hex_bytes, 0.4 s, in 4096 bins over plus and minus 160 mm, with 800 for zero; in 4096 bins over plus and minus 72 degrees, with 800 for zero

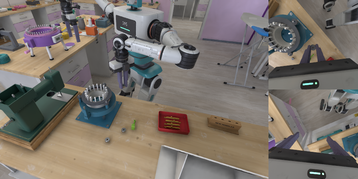R -447 382 1062, 0 100 0, 66 0 -75, 128. L -57 506 643, 0 100 0, 79 0 62, 22. Base. Camera 685, 1 64 77, 100 -2 0

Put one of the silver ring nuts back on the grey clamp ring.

800800800800800800000BF25D361E800800800FFF800800800
